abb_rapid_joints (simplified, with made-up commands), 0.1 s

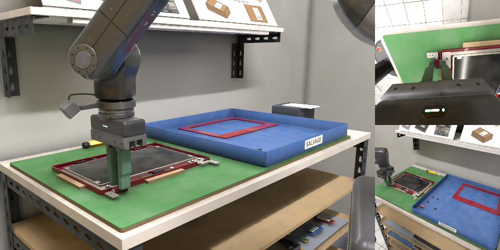R joints -9 50 88 0 42 -61, 565 9 832, 0 0 -100, 94 -35 0, 20. Torso joints 462. Base. Camera 179 532 1064, 42 -89 -20, -91 -42 0
MoveAbsJ [-8.5,49.8,88.5,-0.4,41.7,-60.8], v10, fine, tool0;
g_MoveTo 19.8;
Set_torso [461.6];
Set_base [0.0,0.0,0.0];

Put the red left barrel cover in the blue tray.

MoveAbsJ [-8.6,50.1,88.5,-0.4,41.2,-60.8], v50, fine, tool0;
Set_base [0.0,-0.1,0.0];
